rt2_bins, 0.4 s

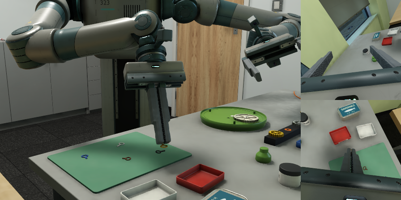R 720 143 65, 52 13 -84, 24 -97 0, 3. L 578 444 197, 98 -6 -18, -12 -92 -37, 128. Camera 1334 122 293, -97 -1 -23, -1 100 0

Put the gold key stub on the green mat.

0 118 118 105 128 128 128 244 128 128 128 128 128 128 0
